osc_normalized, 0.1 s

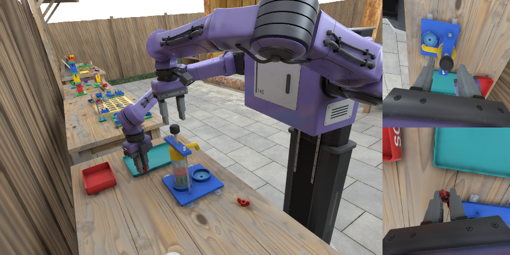R 571 -183 64, -1 0 -100, -89 -46 0, 17. L 452 -72 279, -1 0 -100, 99 12 -1, 46. Base. Camera 616 547 525, -30 -86 -41, -92 37 -10

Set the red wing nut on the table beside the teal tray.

[0.004, 0.000, -0.048, 0.000, 0.000, 0.000, 1.00, -0.001, 0.000, -0.050, 0.000, 0.000, 0.000, 0.03, 0.000, 0.000, 0.000]
